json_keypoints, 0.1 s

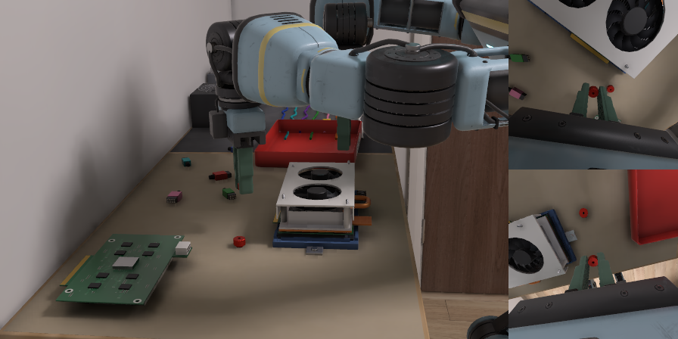R 421 -83 85, 0 -1 -100, -19 -98 0, 16. L 593 120 81, 0 0 -100, -26 97 0, 16. Base. Camera 537 1070 409, 4 -95 -31, -100 -3 -4
{"right": {"points": [421.0, -82.4, 204.5, 424.7, -65.2, 84.4, 417.8, -100.9, 84.6]}, "left": {"points": [592.8, 119.5, 200.7, 587.8, 137.2, 80.7, 597.3, 102.2, 80.6]}, "base": [0.0, 0.0, 0.000]}

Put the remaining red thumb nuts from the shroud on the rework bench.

{"right": {"points": [421.4, -85.6, 175.0, 430.0, -74.3, 54.9, 412.9, -97.9, 55.0]}, "left": {"points": [594.4, 119.2, 172.3, 596.8, 133.9, 52.3, 591.6, 105.3, 52.3]}, "base": [0.0, 0.1, 0.000]}
